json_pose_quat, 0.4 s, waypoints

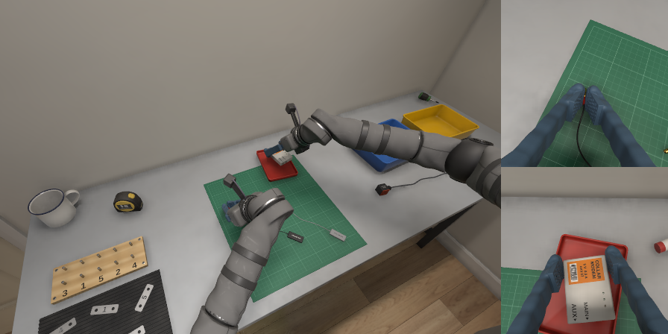R 725 -175 862, 61 13 -78, 22 -98 0, 53. L 588 60 821, 65 18 -74, 26 -96 0, 2. Camera 183 185 1458, 61 -29 -73, -42 -91 1
{"right": {"position": [0.725, -0.175, 0.862], "rotation": [0.035, -0.937, -0.104, -0.331], "gripper": 0.053}, "left": {"position": [0.588, 0.060, 0.821], "rotation": [0.049, -0.925, -0.123, -0.356], "gripper": 0.002}}

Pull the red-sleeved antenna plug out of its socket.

{"right": {"position": [0.725, -0.172, 0.831], "gripper": 0.042}, "left": {"position": [0.588, 0.060, 0.822], "rotation": [0.046, -0.925, -0.122, -0.358], "gripper": 0.000}}
